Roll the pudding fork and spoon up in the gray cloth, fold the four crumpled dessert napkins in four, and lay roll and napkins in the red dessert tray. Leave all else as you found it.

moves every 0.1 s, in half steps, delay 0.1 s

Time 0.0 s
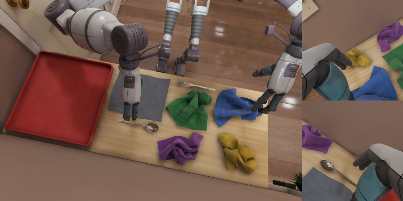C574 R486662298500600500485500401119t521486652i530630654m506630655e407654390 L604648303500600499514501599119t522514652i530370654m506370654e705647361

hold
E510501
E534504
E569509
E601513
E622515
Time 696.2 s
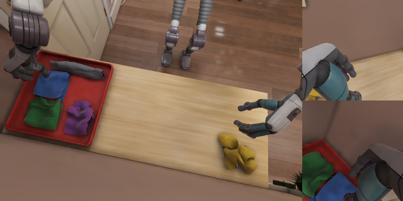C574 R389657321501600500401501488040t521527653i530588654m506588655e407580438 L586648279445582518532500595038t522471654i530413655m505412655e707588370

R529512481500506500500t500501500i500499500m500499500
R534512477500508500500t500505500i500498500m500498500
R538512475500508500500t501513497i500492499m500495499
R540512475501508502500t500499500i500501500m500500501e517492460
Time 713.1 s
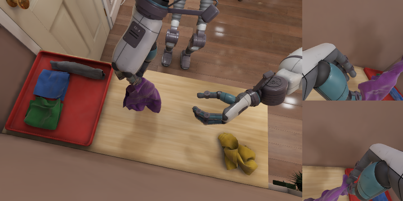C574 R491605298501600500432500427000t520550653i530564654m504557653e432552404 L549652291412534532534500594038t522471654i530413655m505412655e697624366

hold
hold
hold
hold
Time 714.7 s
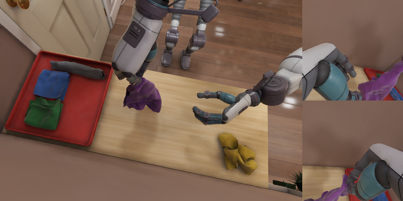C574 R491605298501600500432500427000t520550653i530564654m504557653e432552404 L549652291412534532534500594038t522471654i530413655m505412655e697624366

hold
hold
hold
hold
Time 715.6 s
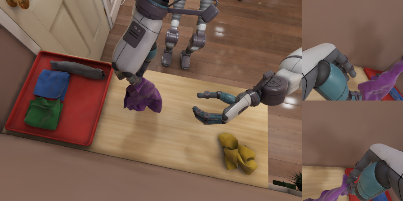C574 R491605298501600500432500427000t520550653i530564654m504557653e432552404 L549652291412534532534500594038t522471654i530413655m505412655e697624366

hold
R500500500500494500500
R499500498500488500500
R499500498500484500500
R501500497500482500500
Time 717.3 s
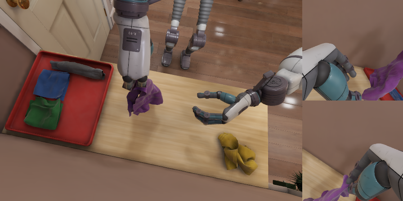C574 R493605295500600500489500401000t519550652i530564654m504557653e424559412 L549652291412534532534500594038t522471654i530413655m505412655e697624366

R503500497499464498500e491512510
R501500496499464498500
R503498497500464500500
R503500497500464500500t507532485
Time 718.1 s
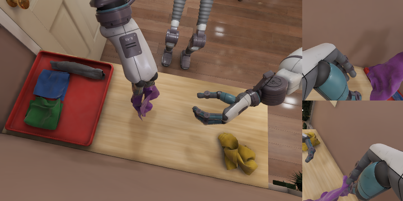C574 R494605294500600500539500408000t518551652i530564654m504557653e421566413 L549652291412534532534500594038t522471654i530413655m505412655e697624366

R503498497502466499500
R503502497500466500500
R502502495499468498500
R503502497500470500500
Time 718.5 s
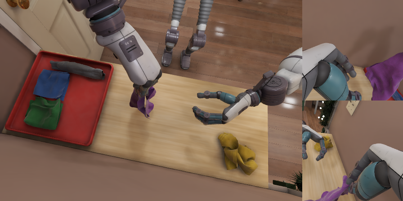C574 R495605293500600500560500420000t518551652i530564654m504557653e422569410 L549652291412534532534500594038t522471654i530413655m505412655e697624366

R503500497500470500500e510508481
R503500497500472500500
R501500497502474499500
R501500497502476499500
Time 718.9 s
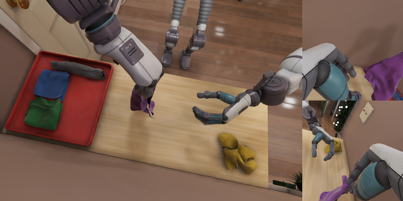C574 R495606293500600500575500434000t518552652i530564654m504557653e424571407 L549652291412534532534500594038t522471654i530413655m505412655e697624366

R501500497500478500500
R501500497500480500500
R501500497500484500500
R501500497500486500500e509500488
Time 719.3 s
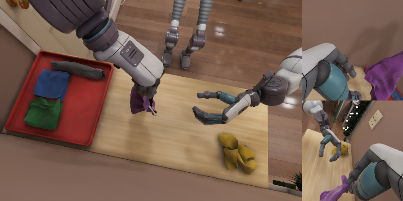C574 R495605292500600500584500446000t518552652i530564654m504557653e426573403 L549652291412534532534500594038t522471654i530413655m505412655e697624366

hold
hold
R501502502502500499500
hold
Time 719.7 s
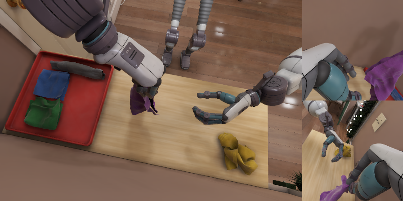C574 R496605292500600500587500450000t518552652i530564654m504557653e427573402 L549652291412534532534500594038t522471654i530413655m505412655e697624366

hold
hold
hold
hold
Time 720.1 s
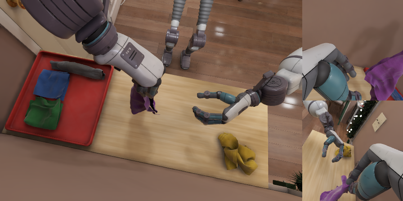C574 R496606292500600500587500450000t518552652i530564654m504557653e427574402 L549652291412534532534500594038t522471654i530413655m505412655e697624366

hold
hold
hold
hold
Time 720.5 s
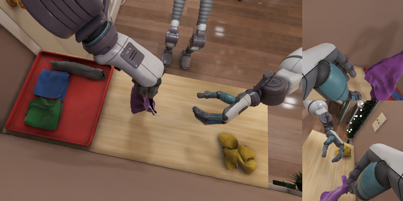C574 R496606292500600500587500450000t518552652i530564654m504557653e427573402 L549652291412534532534500594038t522471654i530413655m505412655e697624366

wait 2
R500498500500496500500 L496502499501502502500t500498500i500501500m500501500
R500496500500492500500 L490504497502502506500i500502500m500502500
R501496497500488500500 L483508495503502508500t500499500
R501496497500488500500 L480508492503500508500
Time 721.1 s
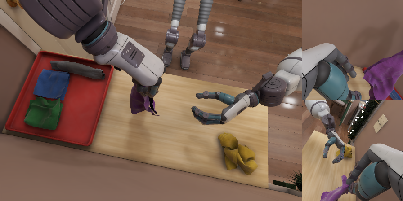C574 R496605292500600500588500453000t518552652i530564654m504557653e427574401 L548653291411532533535500594035t522469654i530414655m505414655e696626366

R501494497500486500500 L476508494503502508500
R502492499500484500500 L474508493503502509500
R502492499500482500500 L474512493503502509500
R502492499500480500500 L471510491504502511500
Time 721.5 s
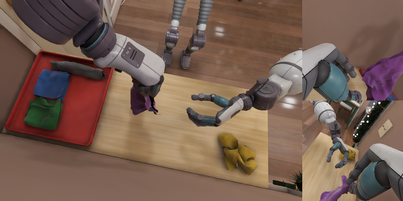C574 R496604292500600500593500462000t518552652i530563654m504557653e429574399 L543654290410526535537500593035t522469654i530415655m506414655e691634366

R501494497500480500500e515492484 L471510491504502511500
R502494499500480500500 L469512492504502511500
R502492499501480502500 L471510491504502511500
R502490499500480500500 L472510493504502511500
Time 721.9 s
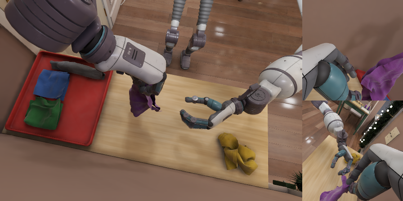C574 R496603291500600500597500476000t518552652i530563654m504557653e432574396 L538656288409519538538500592035t522469654i530415655m506414655e684643366

R501492497502482499500 L474512493504502511500
R502494499502484499500 L474510493503502509500e465530498
R502494499501484502500 L476508492503502509500
R502494499501486502500 L478506493503502508500
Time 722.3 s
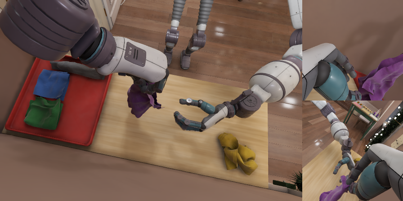C574 R497601291500600500599500488000t517552652i530563654m504558653e435574392 L532658287409512540540500592035t522469654i530415655m505414655e676652366

R502496499500488500500 L482508496502502506500
R502498499500490500500 L485504495502500506500e476524505
Le485518506
R500498500
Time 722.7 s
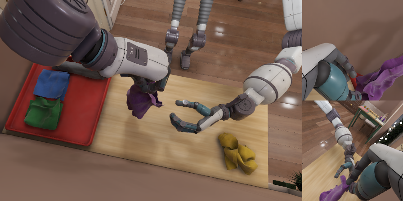C574 R497600291500600500600500496000t517552652i530563654m504558653e437574390 L529659285409507541541500591035t522469654i530415655m506414655e671656366

L500500500500500500500
hold
L500500500
hold
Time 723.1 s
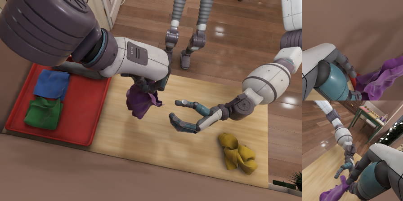C574 R497600291500600500600500496000t517552652i530563654m504558653e438573389 L528659286409507541541500591035t522469654i530415655m505414655e670657366

hold
hold
hold
hold
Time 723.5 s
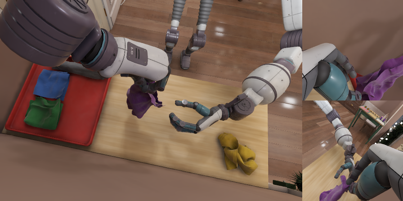C574 R497600291500600500600500496000t517552652i530563654m504558653e438573389 L529659286409507541541500591035t522469654i530415655m505414655e670657366

hold
hold
hold
hold
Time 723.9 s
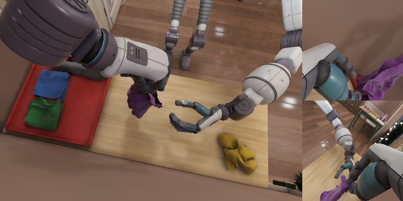C574 R497600291500600500600500496000t517552652i530563654m504558653e438573389 L529659286409507541541500591035t522469654i530415655m505414655e670657366

hold
hold
L492504501500504500500t500497500i500503500m500503500
L485506499500508500500t500494500i500506500m500506500
L476510498500512500500
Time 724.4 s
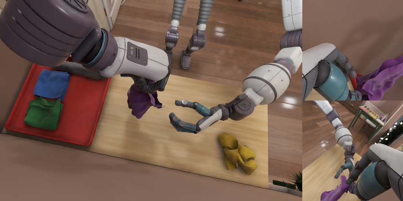C574 R497600291500600500600500496000t517552652i530563654m504558653e438573389 L528659286409507542542500591034t522469654i530415655m506415655e669657366

L472510500500512500500t500495499i500503499m500502499
L471510502500510500500t501487496i500509497m500505498
L472506504499508498500t499500500i500501500m500501500
L474502505i500499501
